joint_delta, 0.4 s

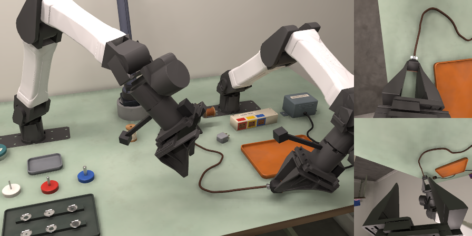R joints 39 24 86 32 75 -18, 428 33 907, 31 58 -75, -88 47 0, 75. L joints -6 51 61 81 63 64, 480 234 839, -14 -48 -87, -96 29 0, 24. Camera 1068 -183 1403, -83 25 -50, 29 96 0

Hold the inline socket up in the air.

L550492568453498508495
